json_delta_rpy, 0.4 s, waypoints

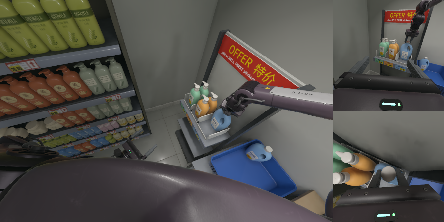R 567 -292 440, 42 -25 -88, -51 -86 0, 42. L 308 151 433, 81 -59 0, -59 -81 0, 110. Base. Camera 127 12 1019, 54 10 -84, 19 -98 0

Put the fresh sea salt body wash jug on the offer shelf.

{"right": {"position": {"x": -0.2, "y": 1.8, "z": -2.3}, "rotation": {"roll": -0.1, "pitch": -0.4, "yaw": 0.0}, "grip": 0.29}, "left": {"position": {"x": -0.9, "y": 0.4, "z": 0.1}}, "base": {"forward": 0.2, "left": 0.1, "turn_left": 0.0}}
